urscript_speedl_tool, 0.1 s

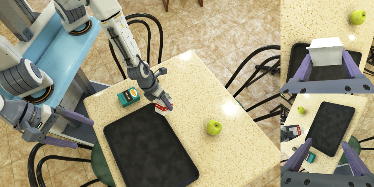R -211 511 122, 59 80 -8, -61 38 -70, 80. L 71 711 293, 44 88 -19, 65 -46 -60, 57. Camera 1569, -5 89 45, 100 6 0

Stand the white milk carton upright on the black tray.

speedl(in_tool([0.000, 0.000, 0.000, 0.00, 0.00, 0.00]), a=5) # right
rq_move(0) # right
speedl(in_tool([-0.054, -0.033, 0.016, 0.05, 0.18, 0.72]), a=5) # left
rq_move(99) # left
